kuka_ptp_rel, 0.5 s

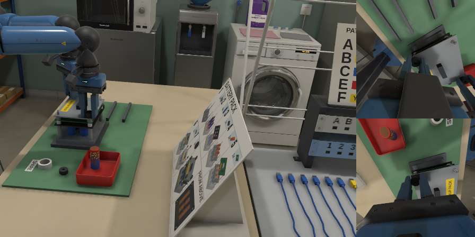R joints -17 27 64 0 -91 -69, 571 -64 932, 0 0 -100, -100 7 0, 23. L joints -20 10 89 0 -99 69, 473 74 932, 0 0 -100, 76 -65 0, 23. Torso joints 830. Base. Camera 863 -1061 1414, -2 90 -43, 100 5 7

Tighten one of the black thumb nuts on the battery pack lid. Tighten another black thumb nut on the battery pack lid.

R: PTP_REL {A1 0.07, A2 0.10, A3 -0.19, A4 0.17, A5 -0.13, A6 59.01}
R: GRIP(0.0)
L: PTP_REL {A1 0.04, A2 -0.12, A3 0.13, A4 0.05, A5 0.06, A6 -58.90}
L: GRIP(0.0)
